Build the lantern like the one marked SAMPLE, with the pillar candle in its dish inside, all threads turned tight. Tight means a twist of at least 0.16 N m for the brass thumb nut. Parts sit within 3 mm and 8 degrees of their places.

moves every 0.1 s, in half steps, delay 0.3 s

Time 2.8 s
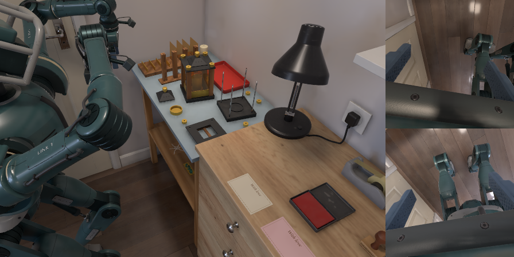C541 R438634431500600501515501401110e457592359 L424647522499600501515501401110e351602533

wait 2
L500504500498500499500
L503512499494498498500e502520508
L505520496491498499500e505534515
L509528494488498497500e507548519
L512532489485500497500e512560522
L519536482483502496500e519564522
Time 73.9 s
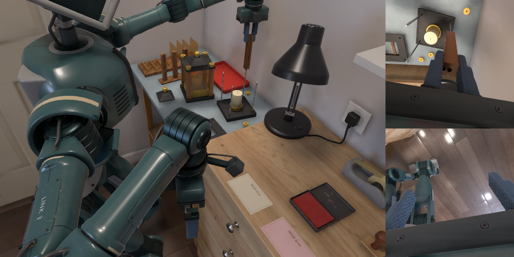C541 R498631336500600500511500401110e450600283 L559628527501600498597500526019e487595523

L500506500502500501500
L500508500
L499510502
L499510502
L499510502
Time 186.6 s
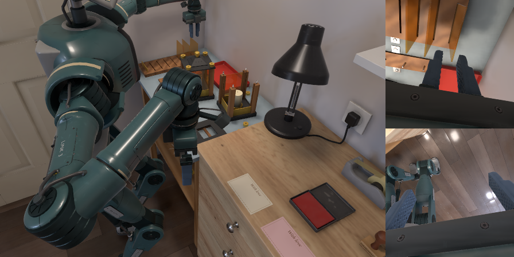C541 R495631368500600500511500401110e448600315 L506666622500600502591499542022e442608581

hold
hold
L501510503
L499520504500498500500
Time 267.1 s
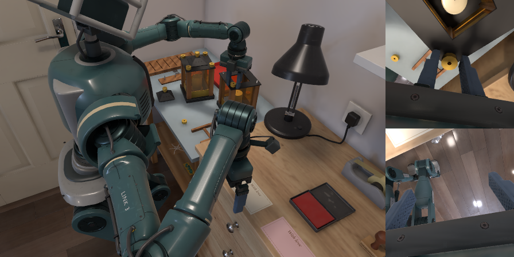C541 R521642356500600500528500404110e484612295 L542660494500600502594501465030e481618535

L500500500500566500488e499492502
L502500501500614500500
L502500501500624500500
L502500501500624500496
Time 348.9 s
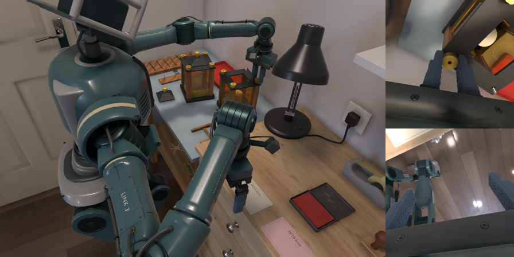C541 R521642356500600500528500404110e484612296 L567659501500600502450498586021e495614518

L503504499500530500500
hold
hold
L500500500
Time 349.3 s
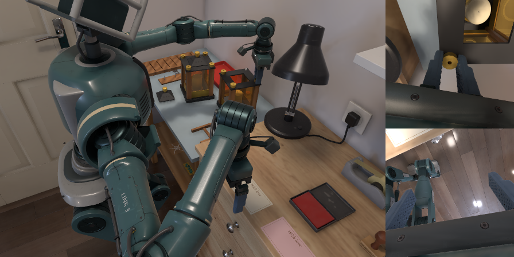C541 R521642356500600500528500404110e484612296 L567659501500600502499498600021e495614518

hold
hold
hold
L502502501500450500515
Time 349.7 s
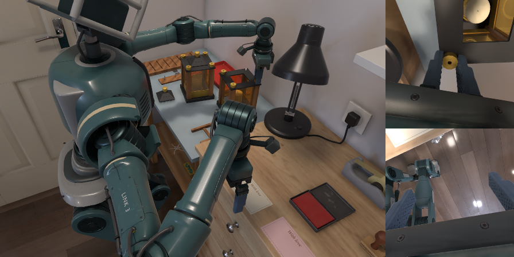C541 R521642356500600500528500404110e484612296 L567659501500600502500498600021e495614518

L502504501500400500509
L500504500500376500500
L500502500500374500500
L500500500500374500500e499498502
L500500500499374502500
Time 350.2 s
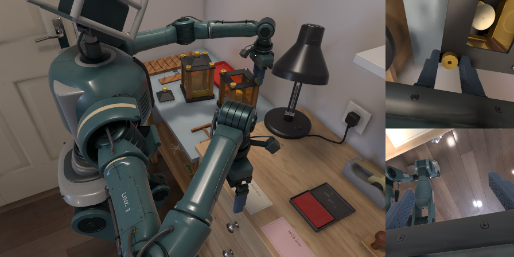C541 R521642356500600500528500404110e484612296 L567659501500600502466498594030e495614518

L500500500499376502500
L500502500499376502500
L500500500500374500500
L500500500502374501500e498502499
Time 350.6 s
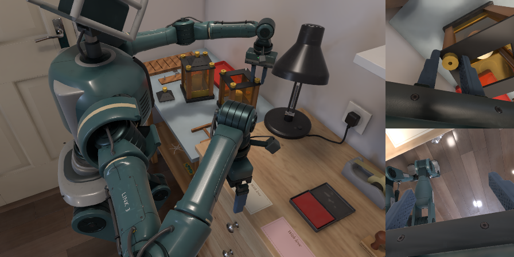C541 R521642356500600500528500404110e484612296 L567659501500600502402500521030e495615518

L499500502502376501500
L500500500500374500500
L500500500499374502500
L500500500499374502500e502502497
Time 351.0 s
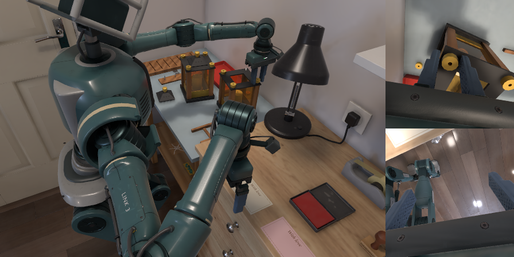C541 R521642356500600500528500404110e484612296 L567659501500600502422502437030e495616518

L500500500500376500500
L500500500500376500500
L500500500500376500500
L500500500500374500500e500502500
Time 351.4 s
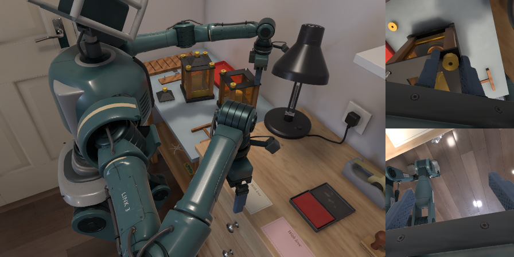C541 R521642356500600500528500404110e484612296 L567659501500600502502502400030e495618517

L500500500500374500500
L500500500500374500500
L500502500499374502500
L500500500499376502500
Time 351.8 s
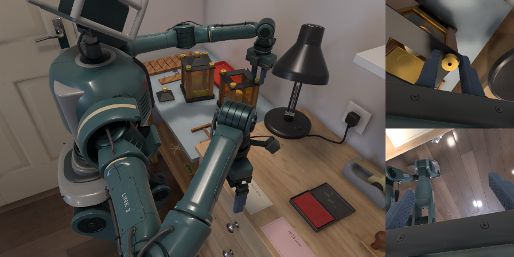C541 R521642356500600500528500404110e484612296 L567659501500600502579501439030e495618517

L500500500500376500500e500502500
L500500500500392500484
L499500502500474500500
L500502500500564500492
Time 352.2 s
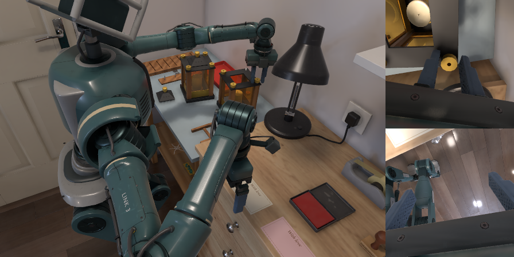C541 R521642356500600500528500404110e484612296 L567659501500600502597500523030e495620516

L502502501501614498500
L502502501501626498500
L502502501500626500495e498488503
L500500500500626500500
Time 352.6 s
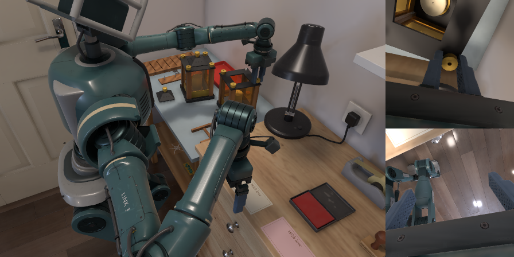C541 R521642356500600500528500404110e484612296 L567659501500600502597500524022e495620517

L500500500500624500500
L500500500500624500500
L500500500500626500500
L500500500500626500500e495490504
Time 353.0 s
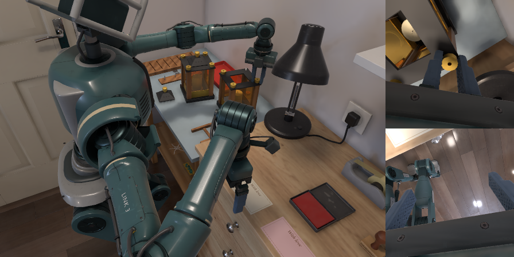C541 R521642356500600500528500404110e484612296 L567659501500600502579501439022e495618517

L500500500500626500500
L499500502500626500500
L499500502500624500500
L499500502498626499500
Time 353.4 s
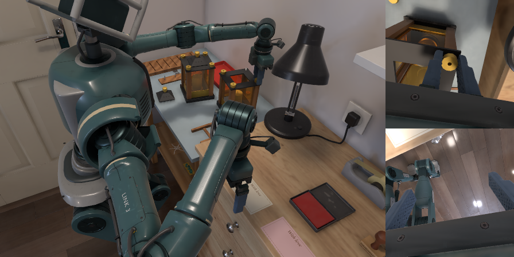C541 R521642356500600500528500404110e484612296 L567659501500600502501502400022e495617517

L501500503498626499500e498492503
L501500503501626498500
L501500503501624498500
L501500503501626498500
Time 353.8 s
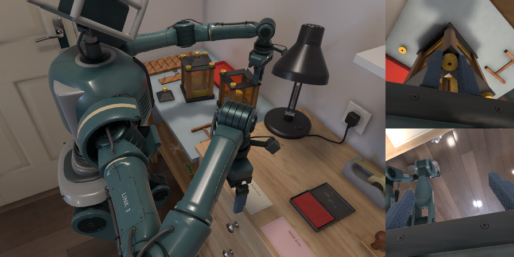C541 R521642356500600500528500404110e484612296 L567659501500600502422501437022e495616518

L501500503501626498500
L501500503501626498500e501492503
L502500504501624498500
L503500502501624498500
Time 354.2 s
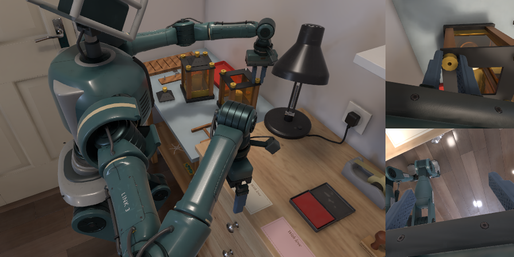C541 R521642356500600500528500404110e484612296 L567659501500600502402499522022e495616518

L503500502501626498500
L502500501498618499500e501490503
L502500501498576499500
hold
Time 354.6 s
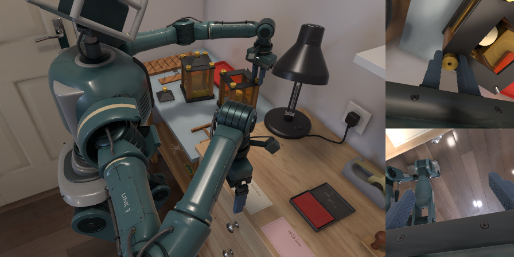C541 R521642356500600500528500404110e484612296 L567659501500600502456498590022e495615518

L502500501501504498500
hold
hold
L502500501500450500514
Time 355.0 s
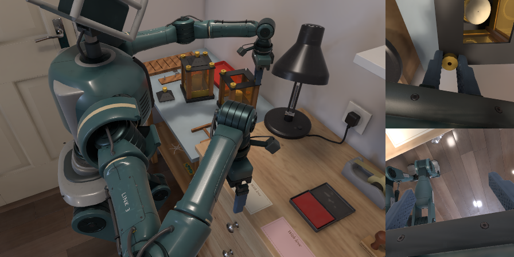C541 R521642356500600500528500404110e484612296 L567659501500600502499498600021e494614518

L502500501500400500508
L500500500500378500500
L500500500500376500500
L500500500500376500500
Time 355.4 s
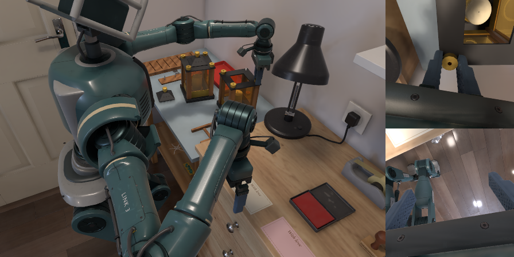C541 R521642356500600500528500404110e484612296 L567659502500600502477498597029e495614518

L500500500499376502500e501500498
L501500498499374502500
L500500500500374500500
L498500499500374500500
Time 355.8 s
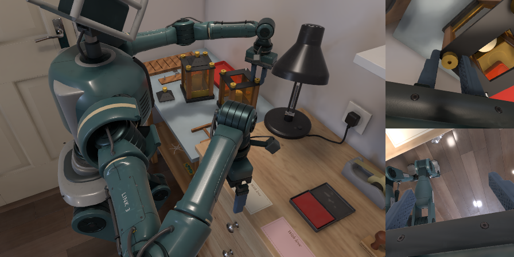C541 R521642356500600500528500404110e484612296 L567659502501600502410500543029e495615518

L500500500499374502500e500498500
L500500500499376502500
L500500500500374500500
L500498500500374500500
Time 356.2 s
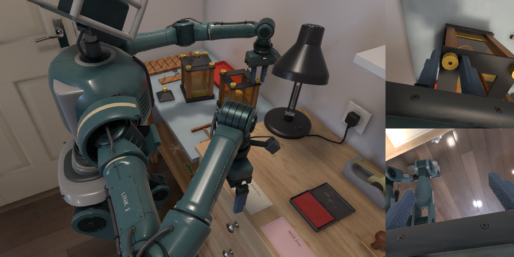C541 R521642356500600500528500404110e484612296 L567659501501600502410501456029e495616518

L500500500499376502500
L500502500499376502500
L500502500499374502500
L500500500500374500500e503500499
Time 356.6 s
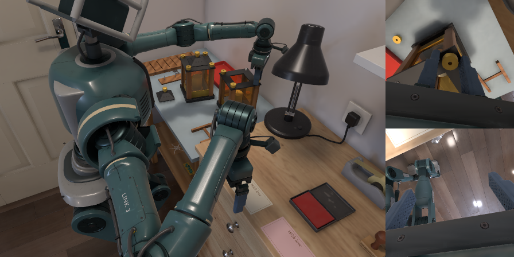C541 R521642356500600500528500404110e485612296 L567659502501600502479502402029e495617518

L500500500500376500500
L500500500500376500500
L500500500499374502500
L500500500499374502500
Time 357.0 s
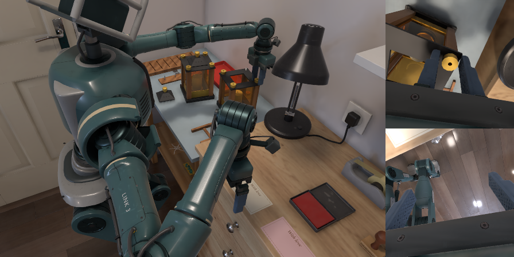C541 R521642356500600500528500404110e484612296 L567659501500600502563501423029e495618517

L500500500500374500500e501506498
L500500500500374500500
L499500502500390500484
L500500500500476500500
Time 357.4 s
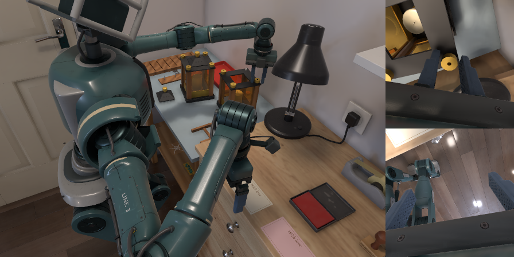C541 R521642356500600500528500404110e484612296 L567659501500600502600500501029e495620517

L500500500500566500490e502492501
L502500501500616500500
L500500500501626498500
L500500500501626498494
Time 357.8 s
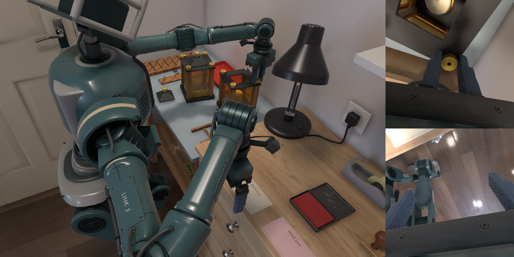C541 R521642356500600500528500404110e484612296 L567659501500600502590499544022e495620517

L500500500500626500500e498488503
L500500500500626500500
L500500500500626500500
L500500500500624500500
